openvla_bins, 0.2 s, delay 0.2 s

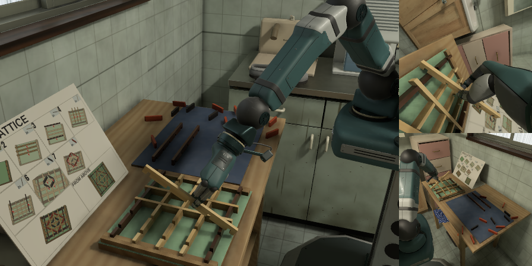R -6 155 934, -48 72 50, -35 37 -86, 0, tips 15 37 124, 16 54 125, 6 41 63. Base. Camera 662, 1 -89 -45

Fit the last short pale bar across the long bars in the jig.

124 136 133 129 127 130 0 128 128 128 128 128 128 128 128 128 128 128 128
